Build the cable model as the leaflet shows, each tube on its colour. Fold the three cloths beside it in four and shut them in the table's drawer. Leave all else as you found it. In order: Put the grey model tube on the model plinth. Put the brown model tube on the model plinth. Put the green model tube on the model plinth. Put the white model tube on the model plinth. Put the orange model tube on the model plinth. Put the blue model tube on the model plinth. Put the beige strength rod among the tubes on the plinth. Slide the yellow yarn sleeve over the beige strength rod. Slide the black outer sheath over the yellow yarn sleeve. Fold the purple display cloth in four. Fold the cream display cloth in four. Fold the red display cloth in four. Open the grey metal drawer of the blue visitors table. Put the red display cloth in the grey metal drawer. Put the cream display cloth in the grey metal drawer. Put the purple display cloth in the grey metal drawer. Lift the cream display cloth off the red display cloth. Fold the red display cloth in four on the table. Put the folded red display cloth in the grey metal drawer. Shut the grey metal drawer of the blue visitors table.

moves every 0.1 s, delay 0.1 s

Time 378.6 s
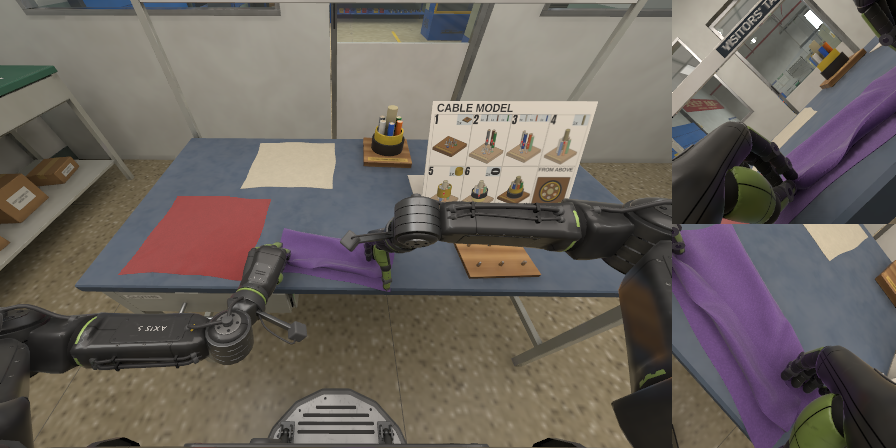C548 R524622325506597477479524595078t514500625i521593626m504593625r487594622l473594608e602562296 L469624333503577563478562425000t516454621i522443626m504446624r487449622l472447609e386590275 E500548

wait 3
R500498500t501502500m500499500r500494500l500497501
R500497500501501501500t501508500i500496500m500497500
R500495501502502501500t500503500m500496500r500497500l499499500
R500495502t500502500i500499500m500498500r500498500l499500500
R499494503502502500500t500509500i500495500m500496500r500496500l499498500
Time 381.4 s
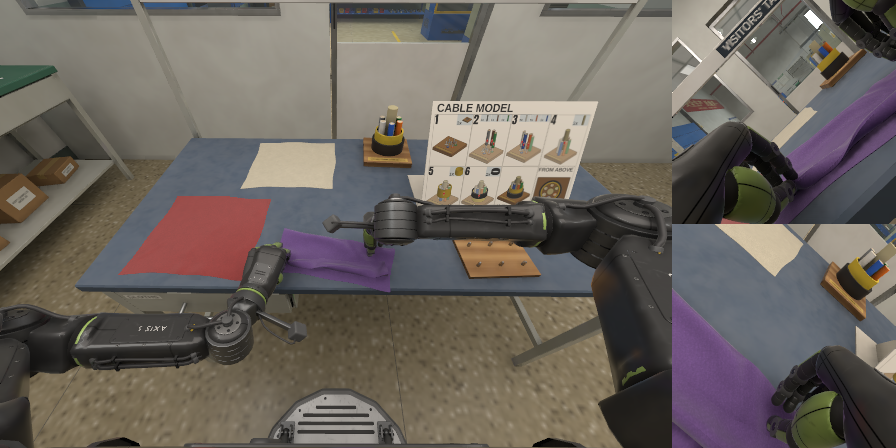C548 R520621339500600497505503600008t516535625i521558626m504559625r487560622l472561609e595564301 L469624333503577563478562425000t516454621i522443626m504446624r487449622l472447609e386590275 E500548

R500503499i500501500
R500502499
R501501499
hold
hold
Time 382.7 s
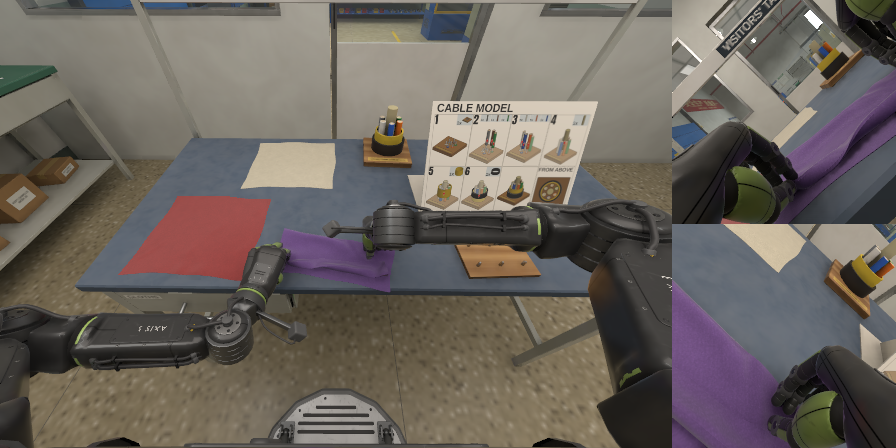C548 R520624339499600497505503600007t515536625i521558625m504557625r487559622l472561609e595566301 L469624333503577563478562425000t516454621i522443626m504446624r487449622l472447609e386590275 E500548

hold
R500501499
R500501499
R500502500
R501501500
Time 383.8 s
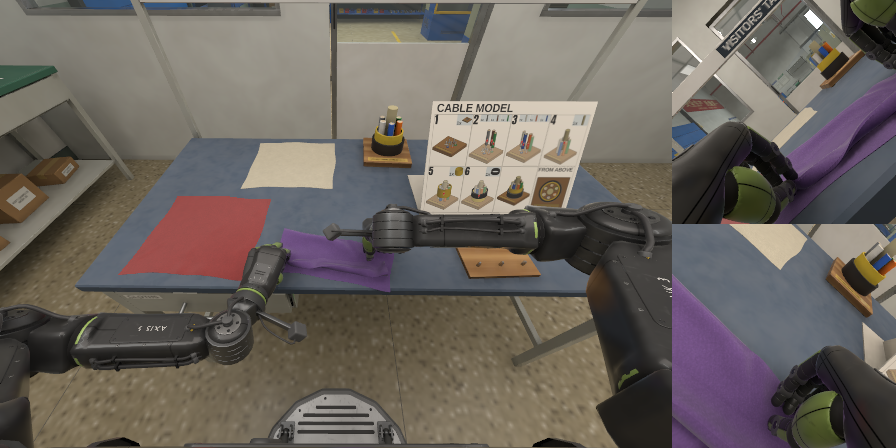C548 R521626339500600497505503600007t515536624i521558625m504557625r487559622l472561609e595567300 L469624333503577563478562425000t516454621i522443626m504446624r487449622l472447609e386590275 E500548

hold
R500499499
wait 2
R500500499
Rt500498500i500503500m500502500r500502500l500502500
R500501500
Rt500496500i500506500m500505500r500504500l500504500
R501501501i500507501
R501500501501500500500t500495500i500510501m500508500r500505500l500505500
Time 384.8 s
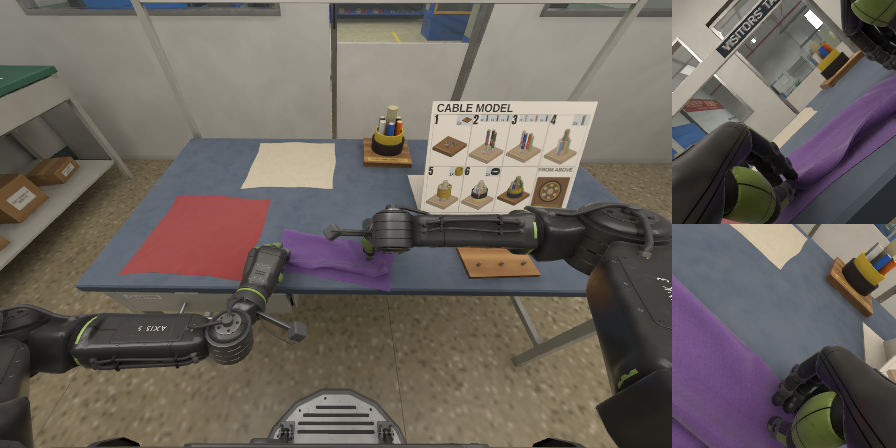C548 R520626340499600497505503600012t515533624i521560624m504560625r487561622l472564609e594567301 L469624333503577563478562425000t516454621i522443626m504446624r487449622l472447609e386590275 E500548

Ri500509502m500507501
R501501500t501494501i500510501m500507501r500505500l500505500
R501501500i500509501m500503501
R501501501t500494500i500511500m500504500r500505500l500505500
Rm500504500
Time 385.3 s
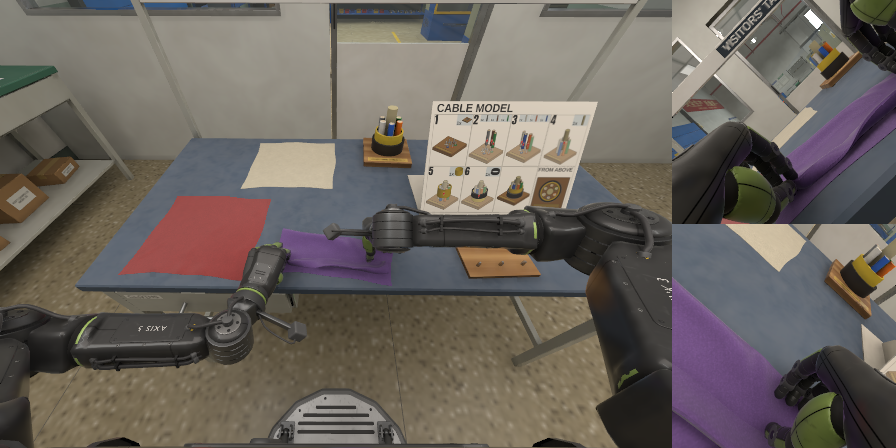C548 R520626341499600498505502600028t515526625i521570625m504568625r487568622l472570609e594567301 L469624333503577563478562425000t516454621i522443626m504446624r487449622l472447609e386590275 E500548

R501500501t500495500i501510500m500507500r500505500l500505500
R501500500500500500500r500504500
R500500500t500495500i501508500m500507500r500505500l500505500
R500501500m500505500
R501500501t500495500i500507500m500507500r500505500l501505500
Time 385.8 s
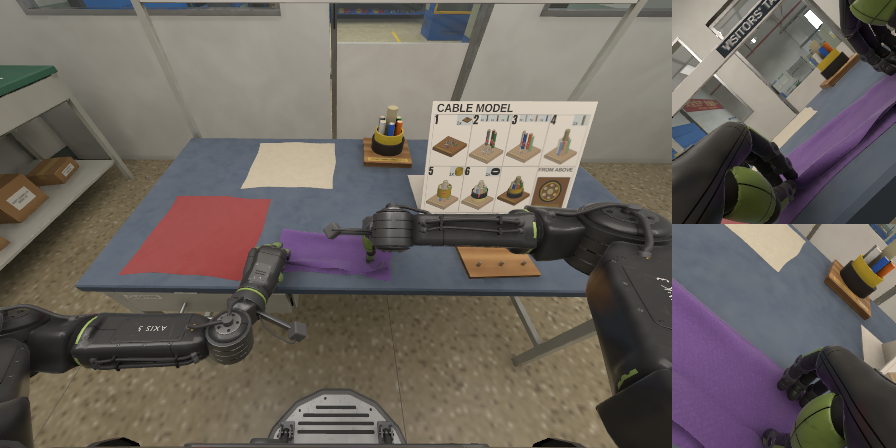C548 R520626341500600499505501600043t515520624i521580625m504577625r487575622l472577609e594567301 L469624333503577563478562425000t516454621i522443626m504446624r487449622l472447609e386590275 E500548

R501500501500500500500i500505500
Rt500495500i500506500m500507500r500505500l500505500
R500501500
R501500500501500500500t500494500i500505500m500507500r500505500l500504500
R501500501l500503500
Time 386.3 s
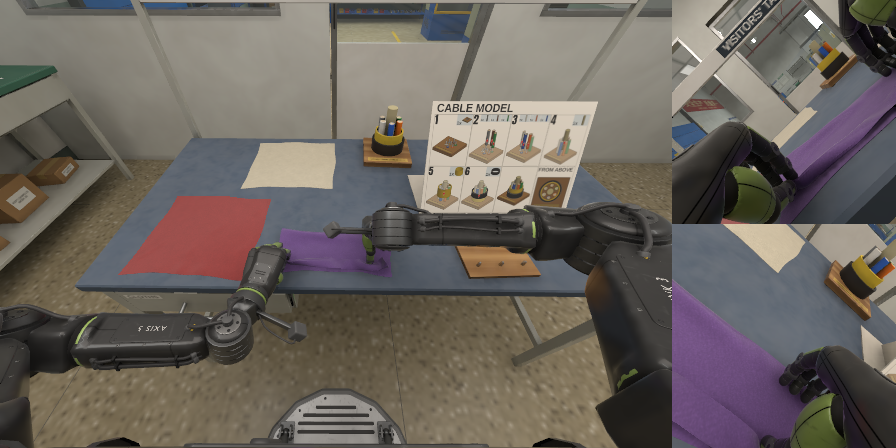C548 R520626342500600499505501600056t515514624i521586625m504584625r487581622l472583609e594567301 L469624333503577563478562425000t516454621i522443626m504446624r487449622l472447609e386590275 E500548

Rt501496500i500502500m500504501
Rt500496500i500498500l500501500
Ri500497500m500501501
Rt500501500i500499500r500498500l500498500
Rt501508499i500497500m500499500
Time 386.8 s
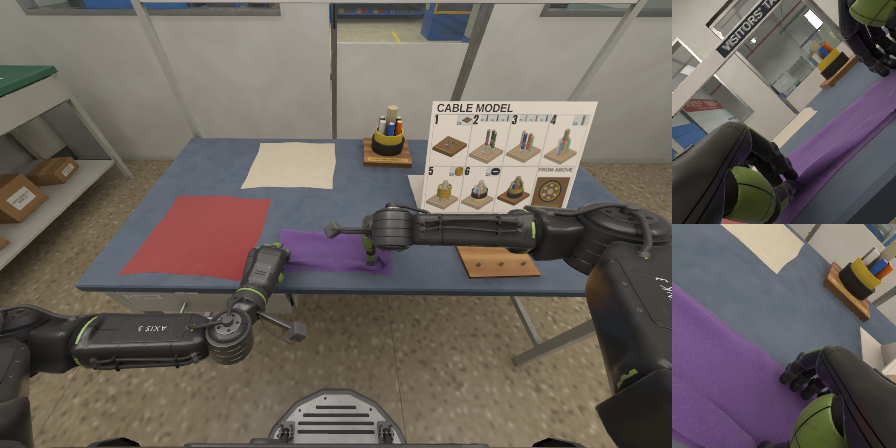C548 R520626342500600500505500600062t515510624i521586625m504587625r487583622l472585609e594567301 L469624333503577563478562425000t516454621i522443626m504446624r487449622l472447609e386590275 E500548

Rt501514499i500495500m500497500
Rt501514499i500493500m500496500r500499500l500499500
Rt500508499m500496500r500497500l500498500
Rt500503500m500496500r500495500l500496500
Ri500497500m500496500r500495500l500495500
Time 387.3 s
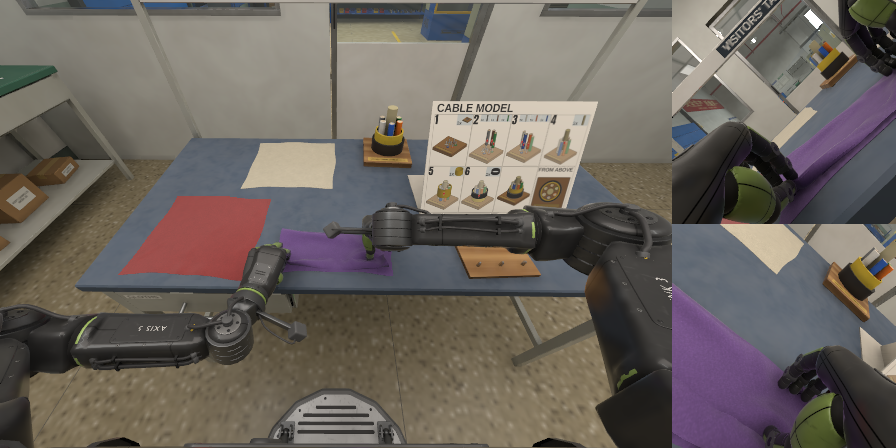C548 R520626342500600500505500600042t516524623i521580625m504583625r487579622l472581609e594567301 L469624333503577563478562425000t516454621i522443626m504446624r487449622l472447609e386590275 E500548

Rt499498501i500498500r500496500
Rr500497500l500497500
Rm500498500l500498500
Rr500498500l500498500
Rt500499500
hold
Rt500498500
R500500498t500493500i500503500m500502500r500505500l501504500
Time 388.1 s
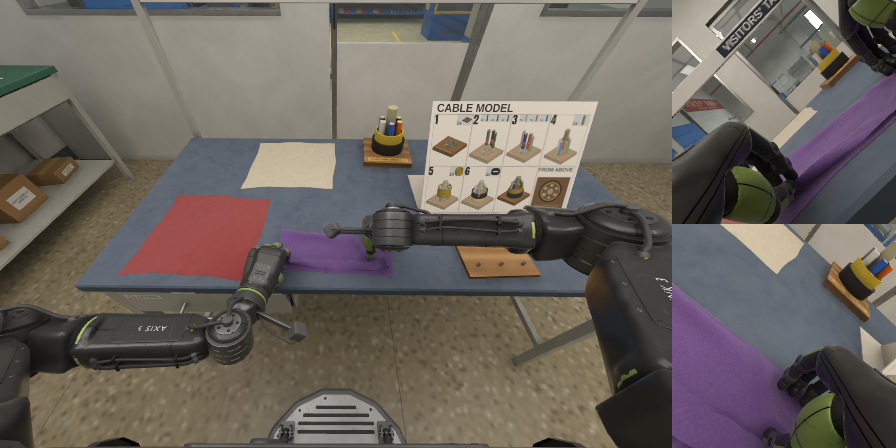C548 R520626342500600500505500600042t515522624i521579625m504579625r487574622l472576609e594567301 L469624333503577563478562425000t516454621i522443626m504446624r487449622l472447609e386590275 E500548

R500500496t500487500i500507500m500507500r500511500l500511500
R500500495t500484500i500510500m500509500r500514500l501511500
R500500496499500500500l500509499
R500500496t500487500i500509500m500509501r500508500l501504499
R500500496i500510500m500510501r500507500l500507498
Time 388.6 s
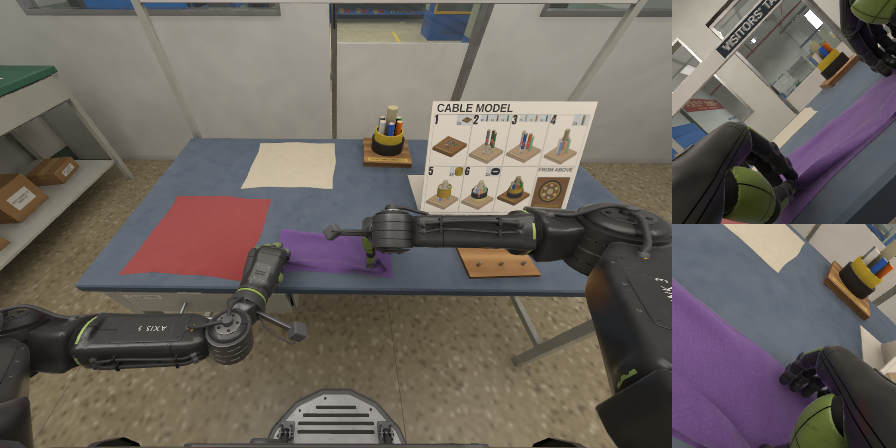C548 R520626341500600499505501600069t515504624i521589625m504588625r487589622l473589609e594567301 L469624333503577563478562425000t516454621i522443626m504446624r487449622l472447609e386590275 E500548

Rt500495500i500509500m500510501
R501501497t500497500m500511500r500506500l499507498
R501501496i500501500m500509500
R501501495t500496500i500502500m500510499r500505500l500504498
R501501496
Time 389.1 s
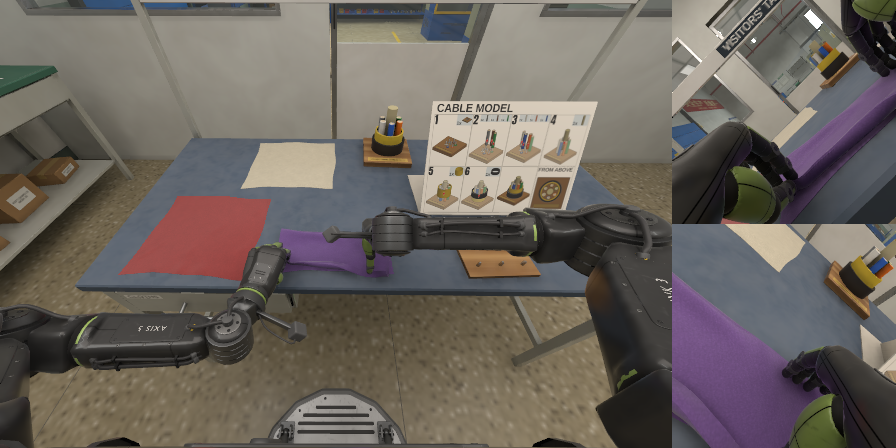C548 R520626339500600499505501600087t515497624i521598625m504601625r487597622l472596607e594568300 L469624333503577563478562425000t516454621i522443626m504446624r487449622l472447609e386590275 E500548

R500500496t500495500i500504500m500507500r500505500l500505497
R500500496498500500500
R500500496t500495500i500503500m499505500r500505500l499506497
R500500496i500502500
R500501496t500496499i500503499m499505500r500504500l499506497
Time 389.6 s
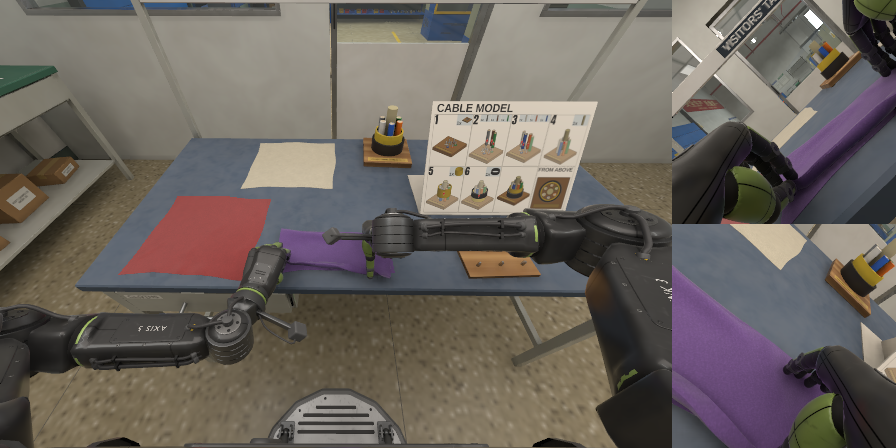C548 R520626338500600498505502600096t515490624i521604625m504609624r487604622l472600604e595568300 L469624333503577563478562425000t516454621i522443626m504446624r487449622l472447609e386590275 E500548

R500500496m500503500
R501500496i500502499m500501501
Ri500504499m500499501l500501499
Rm500497501
Rm500496501
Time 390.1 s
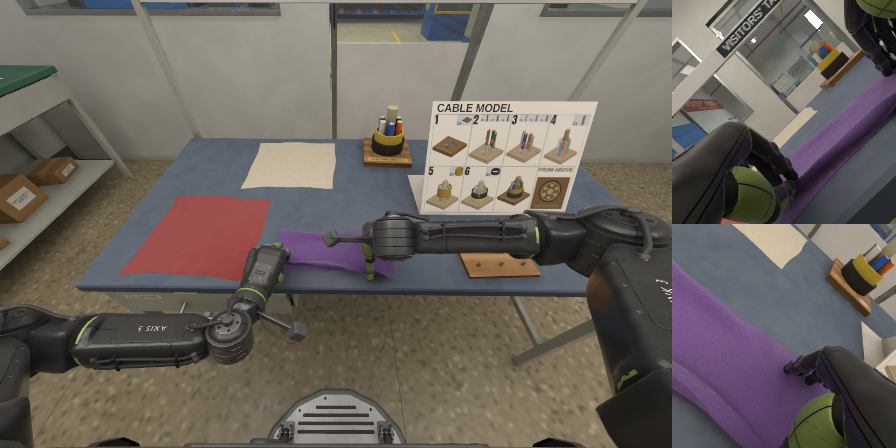C548 R520626337500600498505502600096t515488623i521606624m504612625r487606622l472602603e595568300 L469624333503577563478562425000t516454621i522443626m504446624r487449622l472447609e386590275 E500548

Ri500501500m500495501
Ri500499500m500494501
Rm500494501
Rm500494501
Rm500494501 L500499498501500500500
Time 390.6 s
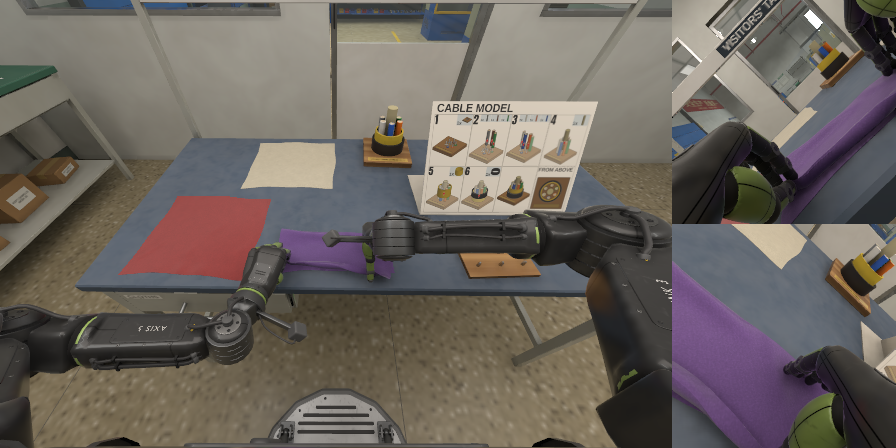C548 R520626337500600498505502600096t515488623i521602625m504609625r487606622l473601604e595568300 L469624333503577563478562425000t516454621i522443626m504446624r487449622l472447609e386590275 E500548

L501499496
Rm500495501 L501498495502500500500
L501498494t501488495i498512495m501503499
L501498492501500500500t500496499i499508497m501501500r500497500l500497500
L501497492t500509502i499499499m500495501r500492500l500492500
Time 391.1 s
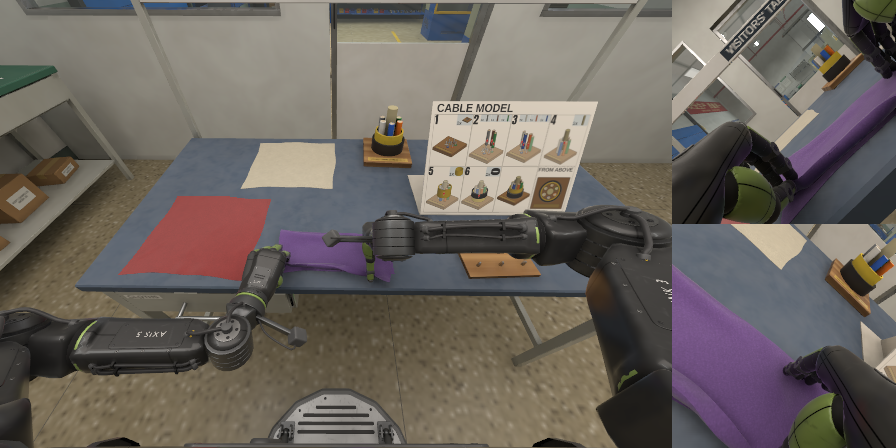C548 R520626337500600499505501600096t515487623i521601626m504606625r487606622l473601604e595568300 L469624330503576565478564426000t516454621i521443626m504446624r487449621l472447609e386591274 E500548

L500496493499500500500t499514503i500496500m500493501l500492500
L500495494498500500500t499517503i499495500m500492501r500492500l501492500
L500494494497500500500t500511501m500495500r500494500l501494500
Rm501497501 L500494494497500500500t500505500i500497500m500497500r500495500l500495500
L500494494498500500500t500501500
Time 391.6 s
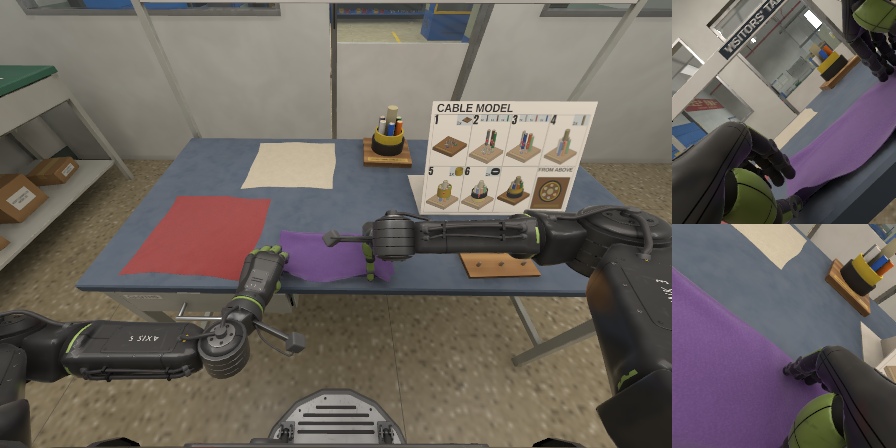C548 R520626337500600499505501600096t515487623i521601626m504606625r487606622l473601604e595568300 L468622327503578563478562424018t515470624i521438626m504437625r487438621l473436609e385590273 E500548

L499494495498500500500t500501500i500498500m500498500r500497500l500497500
L499493495497500500500
L499494495
Rm500497501 L500497497
hold
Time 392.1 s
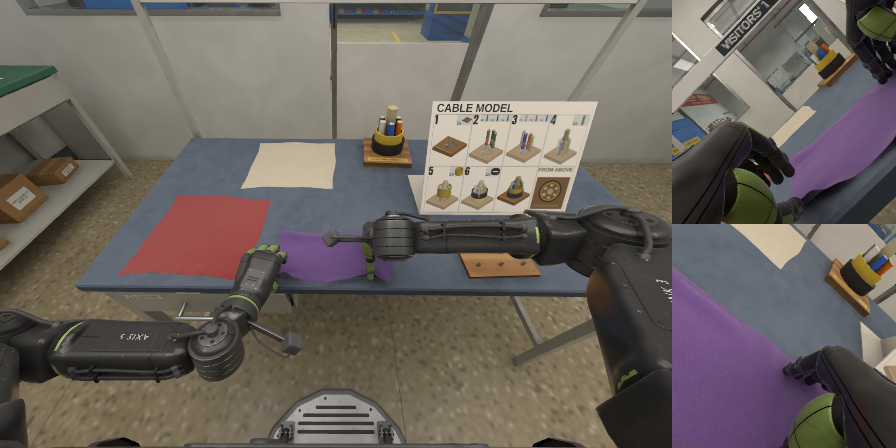C548 R520626337500600499505501600096t515487623i521601626m504606625r487606622l473601604e595568300 L468619325503580560478559422021t515471624i521435626m504435625r487435621l473433609e384589273 E500548

hold
hold
R500498498 L499496499497500500500t500501500i500499500m500499500r500499500l500499500
R500494498t500501500i500502499m500499500r500497500l499501500 L498493499495500500500t500503500i500497500m500497500r500497500l500497500
R500488499i500503499m500498500r500499500l499503499 L497491500494499500500
R500484500m500500499 L498494499496500500500
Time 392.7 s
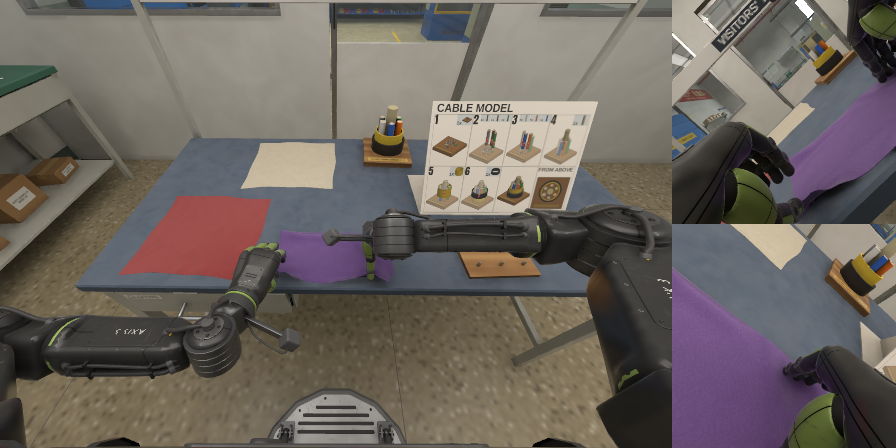C548 R520624336500600498505502600096t515489623i521600626m504604626r487604622l472602604e595567300 L467617325503584555478554419026t515473624i521433626m504433625r487432621l473430609e383586274 E500548

R500488499m500501500 Li500499500
hold
Ri500503499m500501500
hold
Rt500510502i500497500m500495500r500495500l500495503 Lt500506500i500494500m500494500r500494500l500494500
R501498499i500490500m500489500r500489500l501491504 L501498500498500500500t500512500i500488500m500488500r500489500l500488500
R501497498t500509501m500488500r500489500l500495502 L501497502497500500500t500505500i500495500m500495500r500495500l500495500
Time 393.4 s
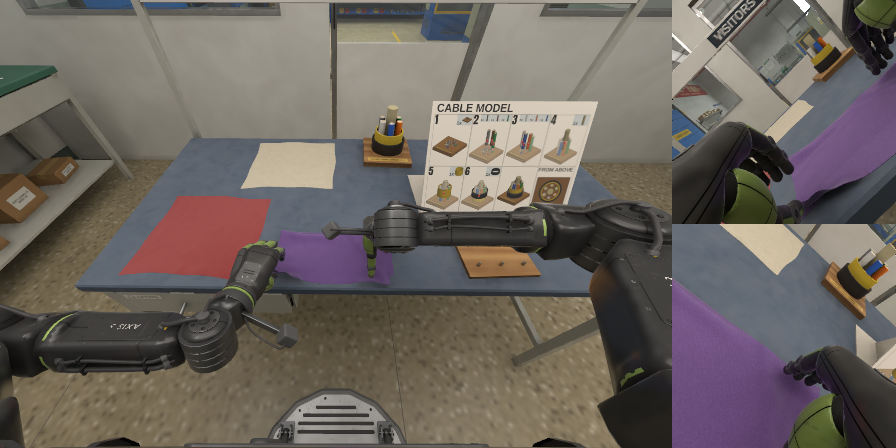C548 R520621336500600498505502600093t515493624i521600626m504602626r487603622l472599605e595565300 L467617325503585553478552418033t515477624i521429626m504429625r487429622l472427609e383585274 E500548

R501496497t500505500i500494499m500496500r500496500l500497501 L501496503496500499500t500505500i500495500m500495500r500495500l500495500
R501495496501499500500t500503500m500497500r500497500 L501496504495500498500t500499500i500501500m500501500r500501500l500501500
R501494496t500502500 L501495506494500498500
R502493495501499500500t500508501i500496500m500496500 L502494507492500498500r500503500l500504500e500488509
R502493494500498501500t500502500i500499500m499500500l499504499 L502494506491501498500t501493499i500504499e500487508
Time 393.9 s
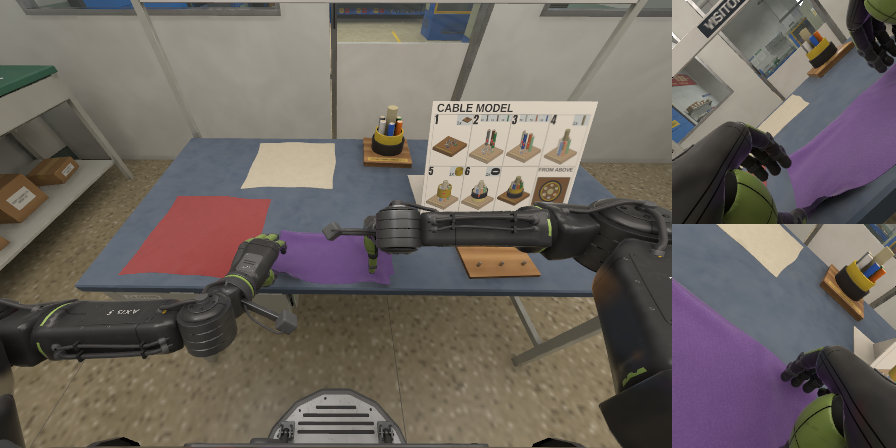C548 R520619335500600499504501600077t515501625i521592626m504593626r487593622l473590609e596564300 L467616327505589545479545413043t515482624i521424626m504424625r487424622l472421609e383582277 E500548

R502493494t500503500i500499500m500501500 L503494505492500498500t501500500i500501500l500502500e500489508
R502493494501498500500t500499500i500501500m500501500 L503495504492499499500t500496500i500503500m500502500
R502494494t500498500r500499500l500501500 L504495504492499500500t500495500i500504500m500503500
R502495493501498500500i500501500m500498500l500499500 L505496503492498501500t500496500i500503500m500502500l500499500
R502495493501498500500t500502500i500497500m500495500r500496500l500496501 L505497501492497501500t500502500i500498500m500499500r500498500l500498500
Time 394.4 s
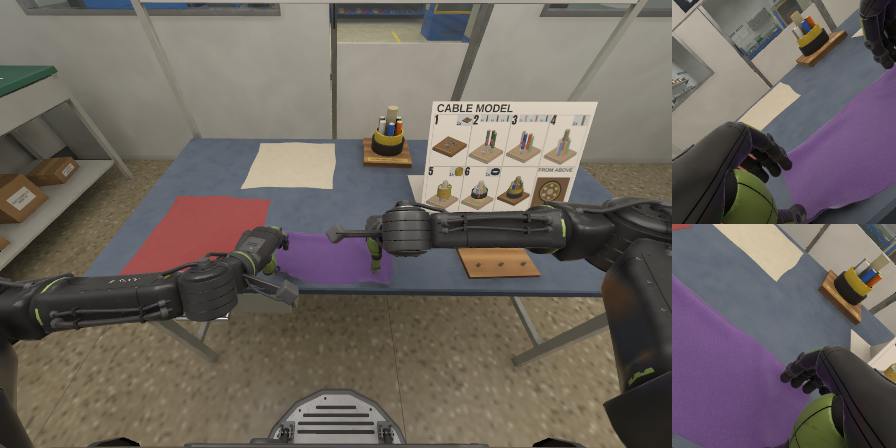C548 R521616332500600500501500600074t515503625i521590626m504593626r487593622l472594607e598563299 L469614329506595530480531407034t515476624i521429625m504426625r487426622l472424609e385578282 E500548

R503495492501497500500l500497501 L505497500491497501500t500507500i500495500m500497500r500497500l500497500
R503496491502497500500i500496500m500495500r500496500l500497500 L505497499491498502500t500508500i500494500m500496500r500496500l500497500
R503497491502497500500t500502500i500496500m500495500r500496500 L506498498492498502500t500506500i500496500m500497500l500497500
R503498492501498500500t500502500i500496500m500495500r500496500l499499499 L505499497492497502500t500504500i500497500m500497500r500498500l500497500
R502498493501498500500i500496500m500496500r500496500l499501499 L505499494493497501500
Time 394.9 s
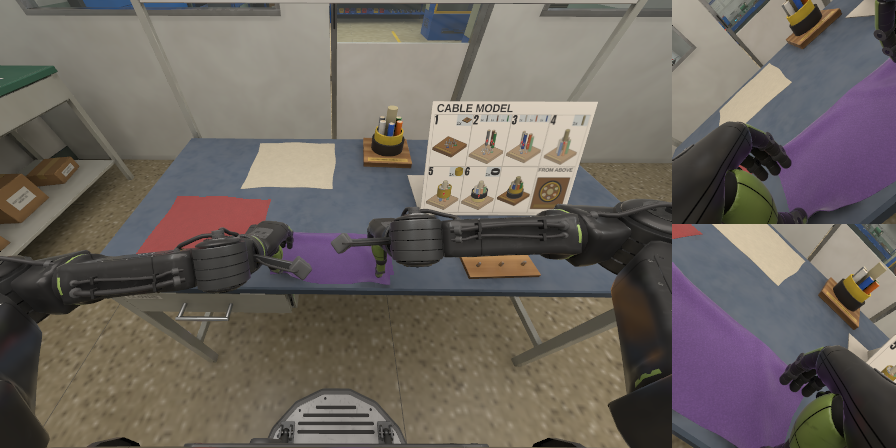C548 R523614328500600502496498600065t515505625i521586626m504585626r487587622l474584611e601563297 L472613329502599515484515402046t515483624i521423625m504423625r487422622l472420609e390577289 E500548

R502498493501498500500t500508500i500496500m500496500r500495500l499502499 L504499492494498501500i500498500r500499500
R501498494501498500500t500503500i500496500r500495500l499503498 L503500492495498501500i500499500r500499500
R501499495m500497500l499508498 L503500493
R501499496500499500500t500503500 L502500495498499500500
R501499497500499500500 L501500496498499500500
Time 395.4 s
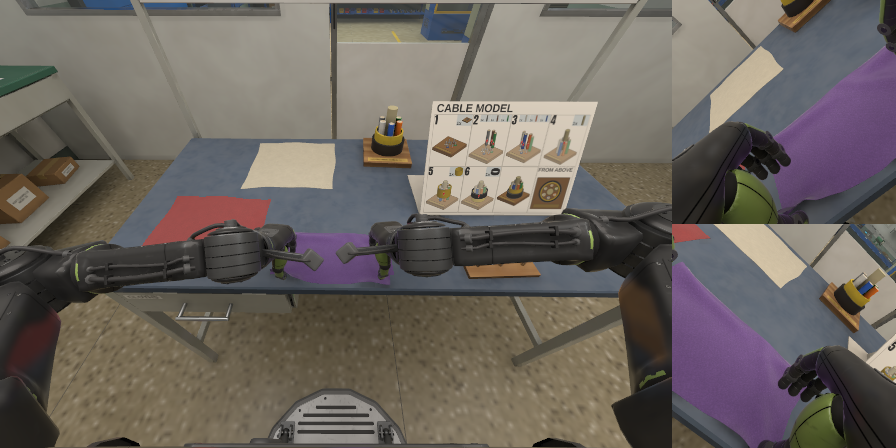C548 R523614326500600504493496600055t515510625i521580626m504580626r487581622l473586610e602563295 L473614325500600506487506401049t515485624i521421625m504421625r487421622l472419609e393577292 E500548

hold
Rt500501500i500498500m500499500
Rt500505499i500496499m500498499
Rt500502500i500499500m500499500l500492500
Rt500500499i500501500m500501500l500494500
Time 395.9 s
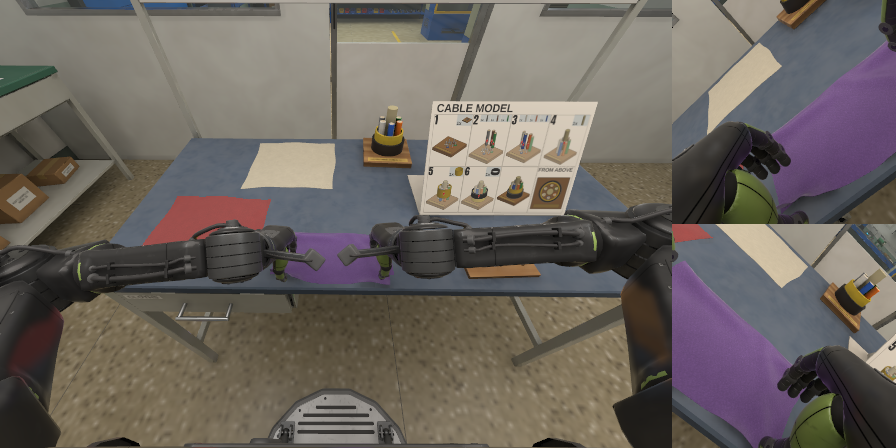C548 R523614325500600504492496600048t515515625i521577625m504578625r487580622l472590609e603563295 L473614324500600504488504401049t515485624i521421625m504421625r487421622l472419609e394577292 E500548

R500500498t500498500m500501500 L499500499500501500500
R499502497t500499500r500499500l500498500 L498502500t500499500i500501500r500501500l500502500
R499504496501501500500e497500502 L495504501500502500500t500494500i500503500m500502500
R498505495t500501500i500499500l500497500 L493505501500503500500t500497500i500504500m500504500r500503500l500503500
R498506494501501500500m500499500 L492506501500503500500t500493500m500502500r500503500
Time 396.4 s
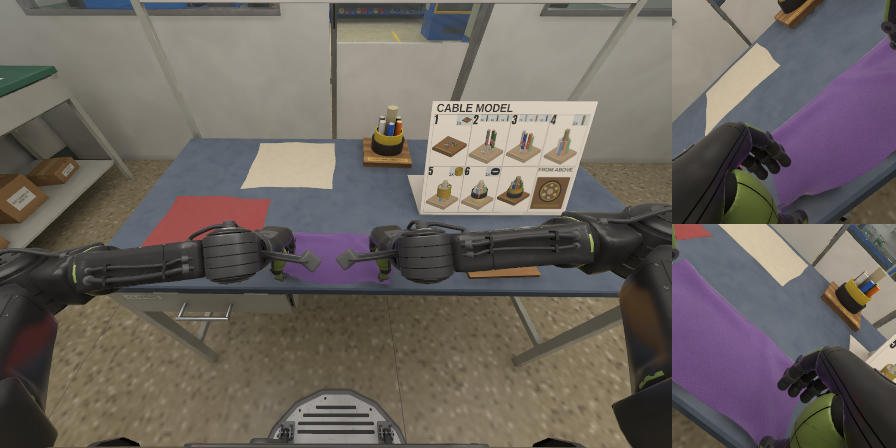C548 R523616324499600505493495600050t515514624i521579625m504579625r487580622l472582609e602563296 L472616325500600504485504401043t515481624i521424625m504423625r487422622l472421609e391577289 E500548

R498509494501501500500 L491507502500503500500t500499500i500502500m500503500r500503500l500503500
R499510495501501500500 L492509502500503500500t500495500i500503500m500501500r500502500
R499510496 L494511501500503500500t500501500i500501500
R500509497 L497511500m500501500
R500508499 L499509500
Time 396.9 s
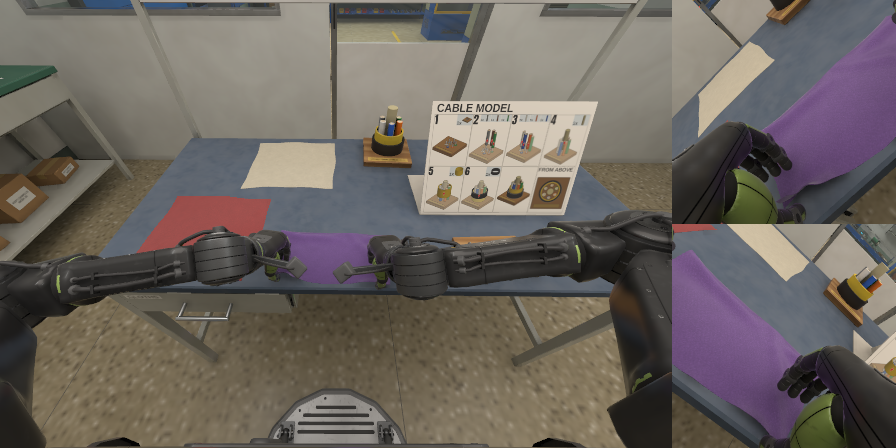C548 R522621322500600506494494600048t515515624i521578625m504578625r487580622l472581609e601567296 L468621326501600504480504402038t515479624i521426625m504425625r487425622l472423609e387578285 E500548

R500507499 L500508499
R500506499 L501506499t500501500
R501504499 L500504499
R501502500 L500503499e500498501
hold
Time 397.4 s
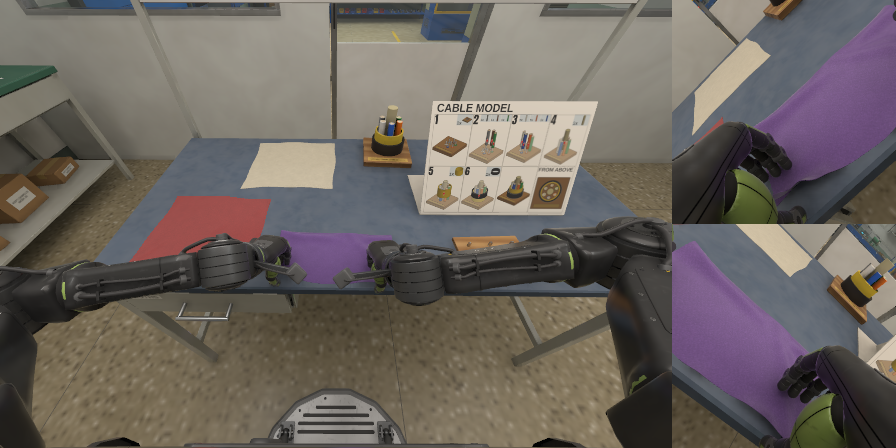C548 R522624322500600506494494600048t515515624i521578625m504578625r487580622l472581609e601569296 L468625326501600504480504402040t515480624i521426625m504426625r487425622l472423609e387579284 E500548

hold
R500499499
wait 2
R500500499
R500501499
R500502499
hold
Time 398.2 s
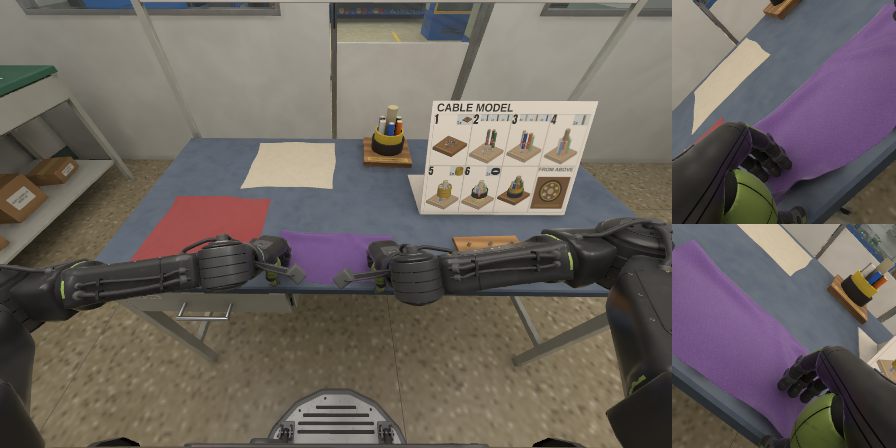C548 R522625322500600506494494600048t515515624i521578625m504578625r487580622l472581609e601569296 L468624326501600504480504402040t515480624i521426625m504426625r487425622l472423609e387578284 E500548

R500501499
R500501499
R500502499
R501502499
R501501499
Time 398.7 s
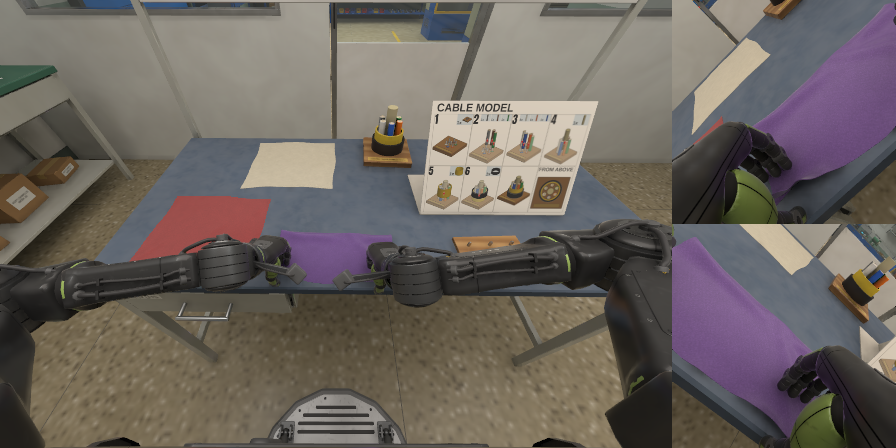C548 R522626322500600506494494600048t515515624i521578625m504578625r487580622l472581609e601570295 L468624326501600504480504402040t515480624i521426625m504426625r487425622l472423609e387578284 E500548

R500501499
hold
hold
R500499499i501500500
hold
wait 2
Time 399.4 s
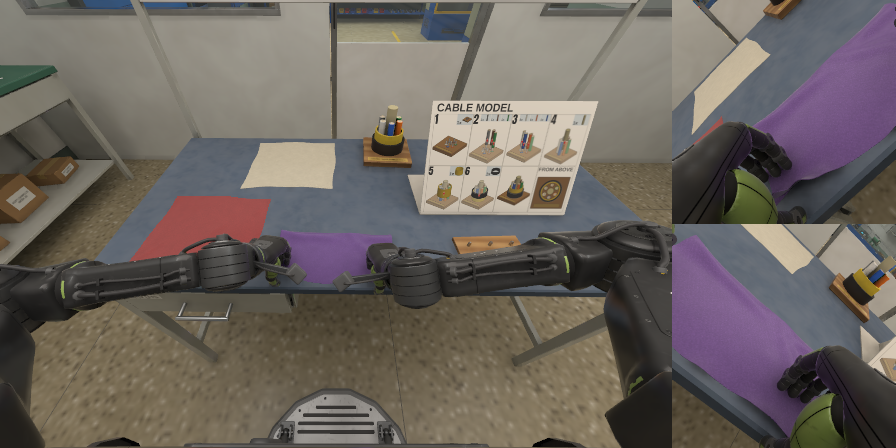C548 R522626322500600506494494600048t515515624i521578625m504578625r487580622l472581609e600570295 L468624326501600504480504402040t515480624i521426625m504426625r487425622l472423609e387578284 E500548

Ri500501500
hold
R501499500t500503500i500498500r500493500l500494500 Lt500498500i500502500m500501500r500503500l500502500
R501499501t501510499i500494500m500498500 Lt501491499i500505499m500503499
R500499502t500501500i500499500m500499500 L500499500t500496500i500504500m500505500r500505500l501504500
R500500502t500508499i500496499m500497500r500497499l500497500 Li500502500m500501500
R500500502t500512498i499493499m500495500r500497500l500497500 L501500500t500495499i500504500m500502500r500505500l500505500
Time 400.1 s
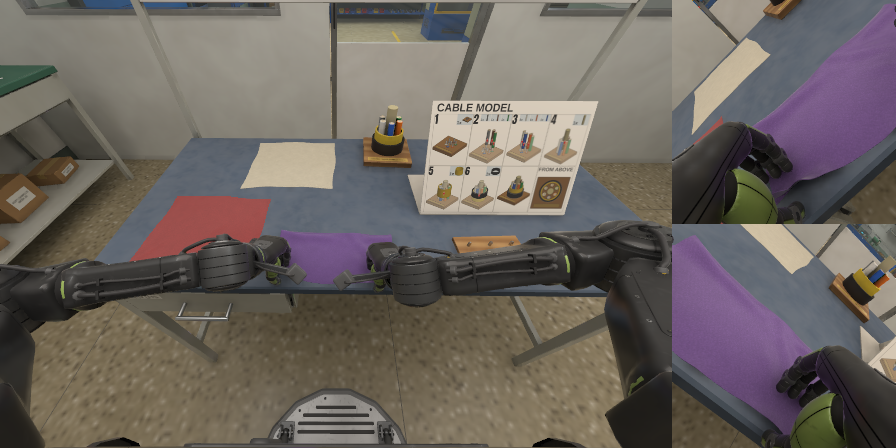C548 R522626323500600506494494600041t515520624i521575625m504577625r487573622l472575609e601570295 L468624326500600504480504402030t516475624i521430625m504429625r487429622l472426609e387578284 E500548

R500500502t501521495i499489498m500493499 L501500500t499500500i500501500r500503500
R500500503t501518496i500492499r500498500l500498500 Lt500494499i500504499m500503499r500504500l500505500
R501500505501501500500t502523495i500493499m500495499r500497500l500497500 L500499501t500499501i500503500m500504500r500503500
R501499507t502524494i500494499m500495499r500497500l500497500 L500500502i500504501m500504501r500505500l500505500
R501500507502500500500r500497500l500497500 Lt500499501i500503501m500503501
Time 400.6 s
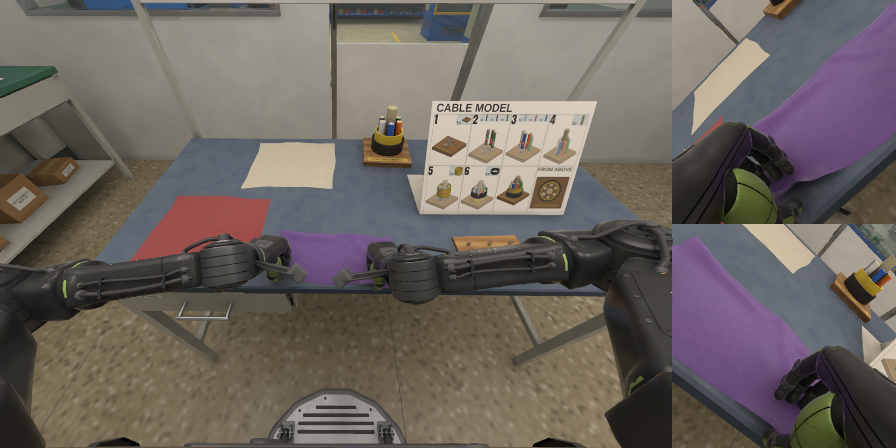C548 R522626324499600505495495600030t515521624i521564624m504569624r487569622l472571609e600570296 L468625327500600504480504402023t515471624i521434625m504433625r487435622l472433609e387578285 E500548

R500500508t502526493i500496499m500496499r500496500l500497500 Lt500497500i500505500m500504500r500505500l500505500
R501500509t503527493m500497500l501497500 L501500501t500496500i500505500m500505500
R501500510i500497500r500497500 L501500502t500496500i500506500m500505500r500505500l500505500
R501500510t503529492m500498500r500498500l500498500 Lt500496500m500505500r500503500
R501500511t503530492i500497500m500498500r500498500l500497500 L500500503t500496500i500507500m500505500r500505500l500505500
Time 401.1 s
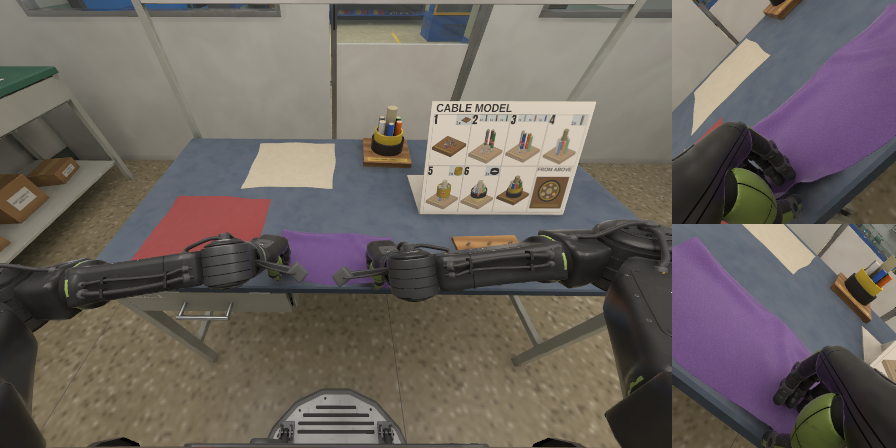C548 R522626325500600505494495600027t515520625i521558623m504564623r487564622l473567609e600570297 L468625328500600504480504402013t515468624i521441626m504439625r487441622l472439609e387579286 E500548

R501500511t503531492m500497500r500498500 Lt500496500i500506500m500505500r500505500l500505500
R501500511t503532491i500498499r500498500l500497500 L500501502t499496500i500506499m500505500r500505500l501505500
Rt503534491i500497499m500497500r500497500l500497500 Lt499496500i500505499m500505500r500505500l501505500
Lt500495500i500506499m500505500r500505500l500505500
Rt503535491r500498500 Lt500495500m500505500r500505500l500505500
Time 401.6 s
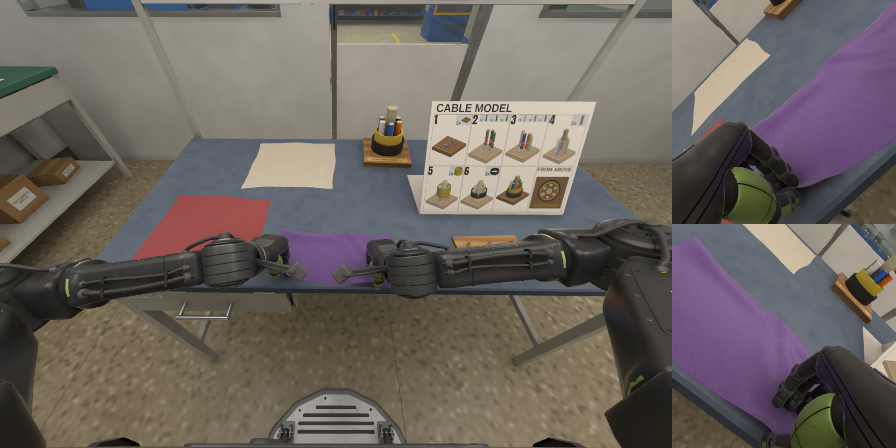C548 R522626325500600504494496600024t514518625i521555622m504560623r487561622l472562609e600570297 L468625328501600504480504402000t515463625i521449626m504447626r487448622l473447609e387579286 E500548

R501501510i500498500m500498500r500498500l500499500 Lt500494500m500506500
Rt503536491l500499500 Lt500493499i500502499m500501499
Rt503537490 Lt502485495i499507497m500503498
Ri500499500m500499500r500498500l500498500 Lt503476491i498512495m500506496
Rt503537490i500498500m500498500 Lt503472488i498514494m501508496
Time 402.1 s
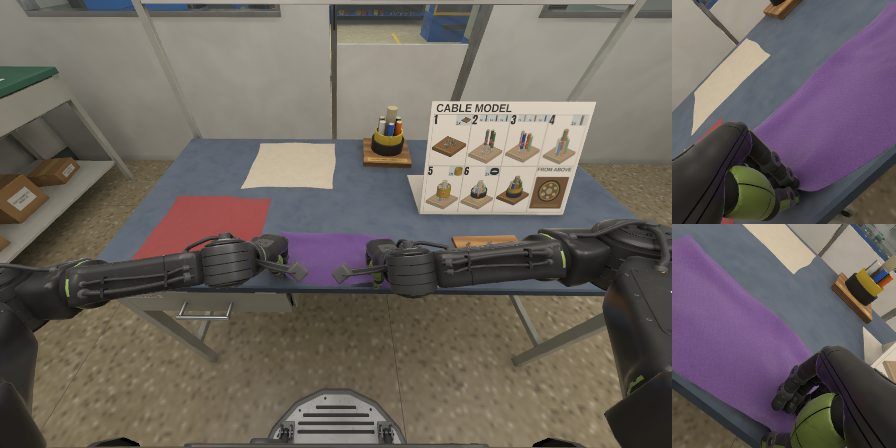C547 R522626325500600504494496600022t514518626i521552622m504558623r487558622l472561609e600570297 L468625328501600504480504402000t514462626i521452625m504450625r487453622l472451609e387579286 E500548

L501501504
Rr500499500l500499500 L501501505
Rt503535491r500498500l500498500
Rt503533492i500502501 L500501502
Rt503531493i500503501m500501500 Lt503474489
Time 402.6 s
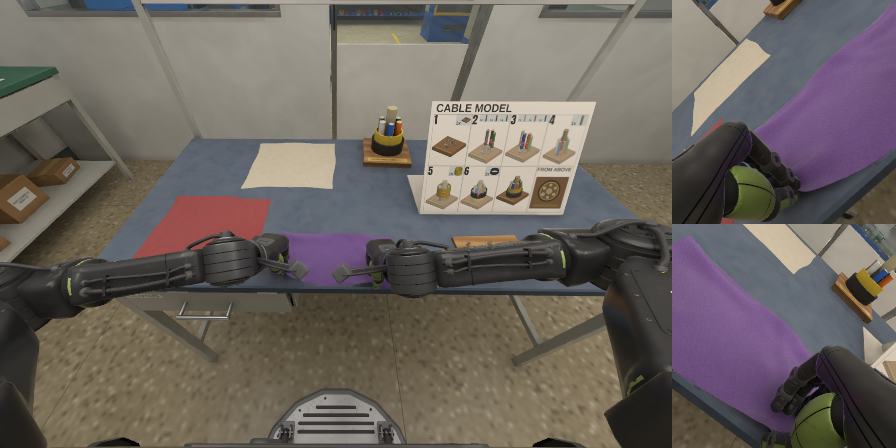C547 R522626325500600504494496600021t514518626i521551622m504556623r487555622l472558609e600570297 L469625329501600504480504402000t514460625i522453625m505450625r487453622l472451609e388579286 E500548

Rt502529494
Rt502528495i500503501m500501501
R502501508t502527495m500501501 L500501502
R502501504t502523496i500504501m500503501r500503500l500503500
R502500501t501515498i500509502m500506501r500508500l500508500
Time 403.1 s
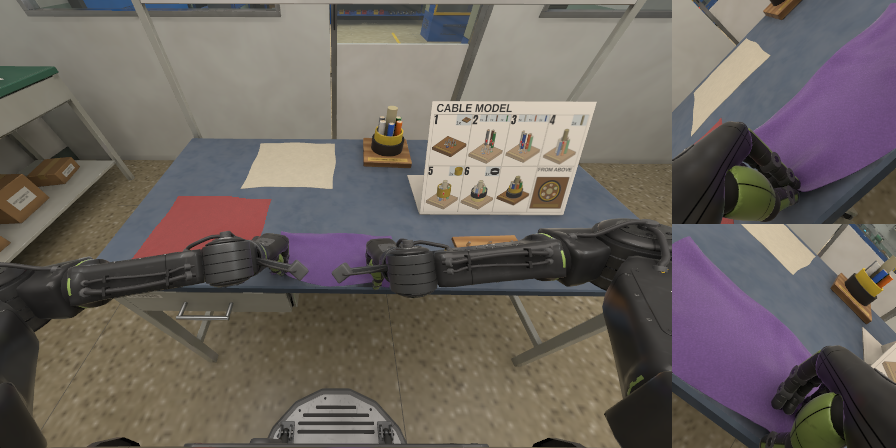C548 R522626325500600505494495600024t514517626i521555624m504558624r487555622l472558609e600570297 L469625329501600504480504402000t515460625i522453625m505450625r487453622l472451609e388579286 E500548

R502500499501501500500t501512498i500510502m500507501l501508500
R502500499t501510498i500509501m500507501r500509500l500508500
R501499497t500511497r500506500l500506500
Rt500511497i501504500m500503500
R500499499500500500500t500511497m500502500
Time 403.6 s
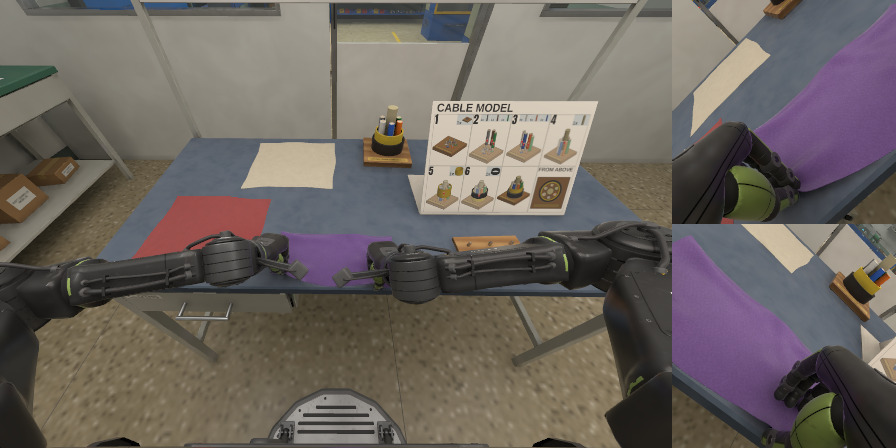C548 R522626323500600505495495600029t515522625i521566625m504566625r487567622l472569609e600571296 L468625329501600504480504402000t515460625i522453625m505450625r487453622l472451609e388579285 E500548

Rt500511498i500501500
Rt500511498
Rt500512498i500499500
Rm499500500
R501498501i500500501m499502500r500501500l500501500
R501498500499500500500i500501500
R501498500498500500500t501511497i500501500
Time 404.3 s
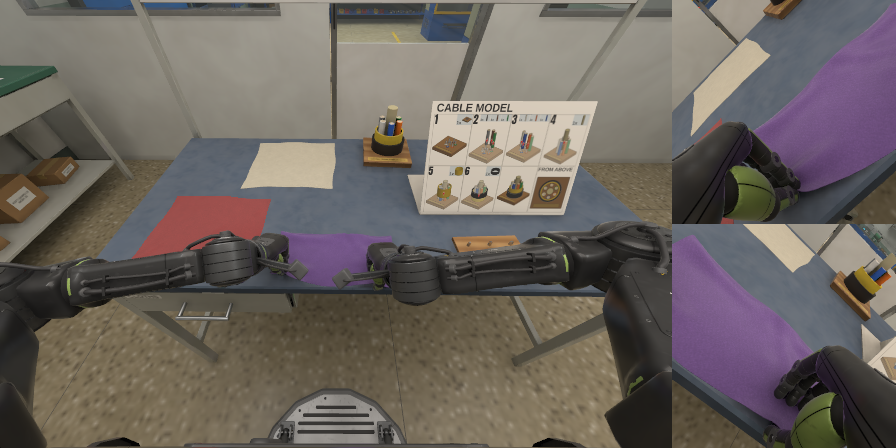C548 R522626323500600504495496600021t515532623i521567626m503569625r487568622l472570609e601570296 L468625329501600504480504402000t515460625i522453625m505450625r487453622l472451609e388579285 E500548

R500499499497500500500t500498500m501499500
R500498499t500493502
R500498499499500500500t500492502
hold
Rt500497500
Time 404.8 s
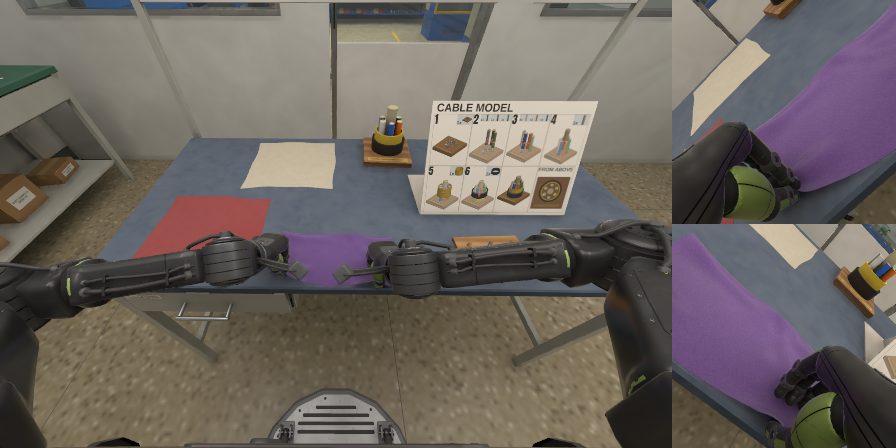C548 R522626322500600500495500600026t515527624i521568625m504568625r487568622l472570609e601570296 L468625329501600504480504402000t515460625i522453625m505450625r487453622l472451609e388579285 E500548

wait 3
R500499500t500503500i500498500m500499500r500494500l500494500
Rt501512497i500493498m500497499
R500499501t502520494i499489497m500495498
R500499501t502520493i499489497m500494498r500498500
R500499501t501513496m500495499r500498500l500498500
